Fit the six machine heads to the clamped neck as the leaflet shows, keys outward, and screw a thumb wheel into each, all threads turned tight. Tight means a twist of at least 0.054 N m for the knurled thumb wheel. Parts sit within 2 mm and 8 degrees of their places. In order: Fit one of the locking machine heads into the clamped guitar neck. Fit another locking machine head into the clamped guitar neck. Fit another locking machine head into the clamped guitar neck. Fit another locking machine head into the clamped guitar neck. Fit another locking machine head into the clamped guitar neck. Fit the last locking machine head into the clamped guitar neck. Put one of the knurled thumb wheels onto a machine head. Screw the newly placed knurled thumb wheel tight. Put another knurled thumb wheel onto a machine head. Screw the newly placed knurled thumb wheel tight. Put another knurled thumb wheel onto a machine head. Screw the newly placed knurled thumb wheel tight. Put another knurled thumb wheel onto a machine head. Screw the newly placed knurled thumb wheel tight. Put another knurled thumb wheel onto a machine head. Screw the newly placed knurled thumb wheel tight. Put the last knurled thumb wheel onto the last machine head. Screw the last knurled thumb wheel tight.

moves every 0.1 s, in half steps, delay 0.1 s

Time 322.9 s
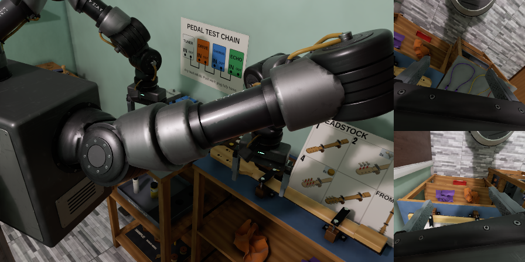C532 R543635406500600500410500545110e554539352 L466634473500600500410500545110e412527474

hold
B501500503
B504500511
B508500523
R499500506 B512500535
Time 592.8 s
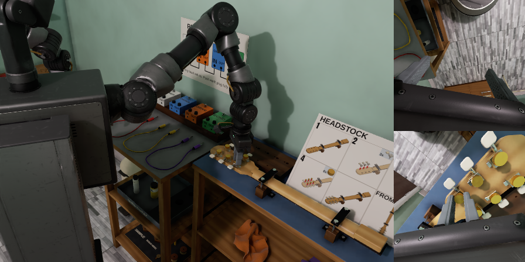C532 R544686497500600500482500598018e519563517 L381657527500600500406500467110e342550489

R500500500500550500500
R500500500500600500500
R500500500500628500500e508492489
R500500498500628500500
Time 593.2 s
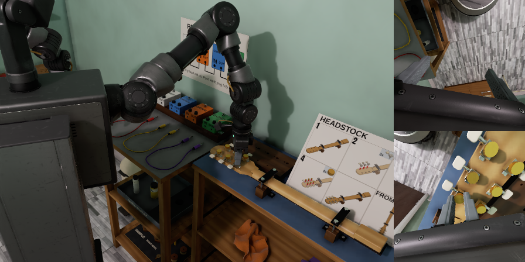C532 R544686497500600500515500599018e520562515 L380657527500600500406500467110e342550489

R500500500500630500500
R500500500500628498500e508494487
R500500500500628498500
R500500500500628500500e505496491
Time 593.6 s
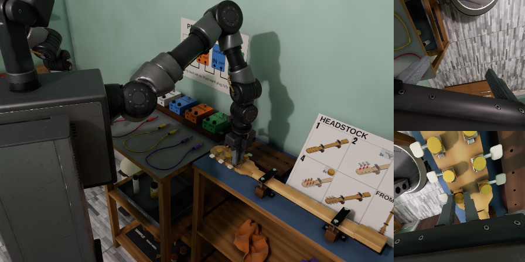C532 R544686497500600500586500550018e522560513 L380657527500600500406500467110e342550489

R500500500500626500500
R500500500500628500500
R500502500500630498500e508494487
R500502500500630500500
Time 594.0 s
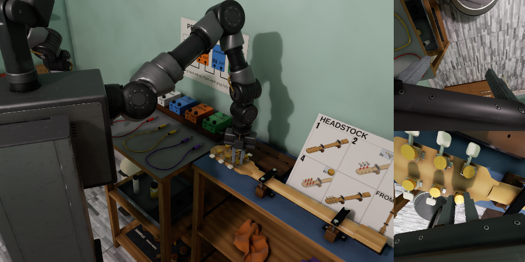C532 R544686497500600500594500465018e523559510 L380657527500600500406500467110e342550489

R500502500500630500500e508496489
R500502500500628500500
R500502500500630500500e508496489
R500502500500628500500
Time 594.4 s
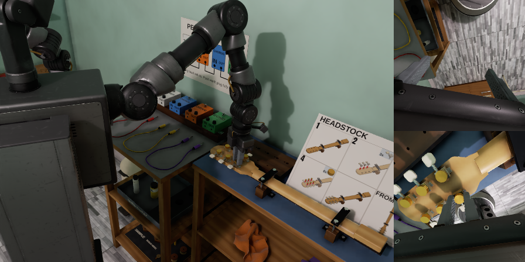C532 R544686497500600500530500405018e525557507 L380657527500600500406500467110e342550489

R500502500500626500500
R500502500500628500500e508496487
R500502500500628500500
R500502500500628500500e507498491
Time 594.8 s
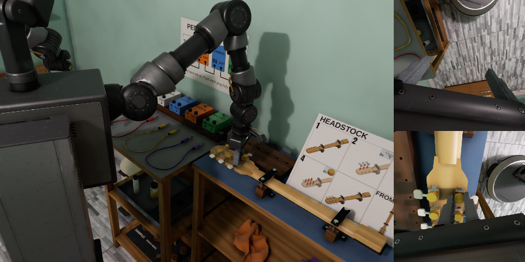C532 R544686497500600500445500417018e527556504 L380657527500600500406500467110e342550489

R500502500500628500500
R500502500500630500500
R500502500500628500500e508498487
R500502500500620500500
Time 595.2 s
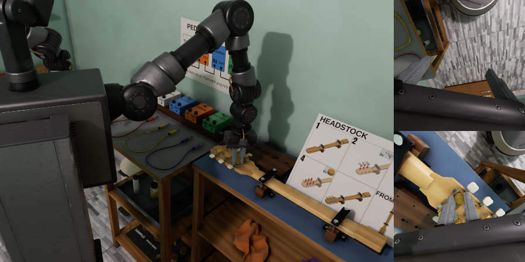C532 R544686497500600500400500492018e528556501 L380657527500600500406500467110e342550489

R500502500500578500500
hold
R500502500500506500500
hold
